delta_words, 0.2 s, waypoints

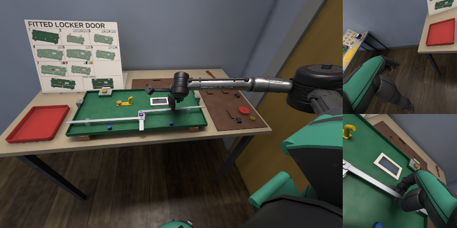R 27 437 481, 5 100 0, -9 0 100, 7, tips 14 36 125, 23 58 125, 6 58 125, -10 43 56, -22 42 50. L -523 239 27, 0 100 1, 76 1 -65, 96, tips 15 12 123, 21 -106 124, 4 -106 125, -13 -107 122, -28 -104 102. Base. Head -30 40. Camera 499, 4 70 71, 100 -5 0

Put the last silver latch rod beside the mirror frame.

R down 1 away 1 close 7t502513496i499493497m499494497r500500500l500500500 L right 0 B500500500 E500500
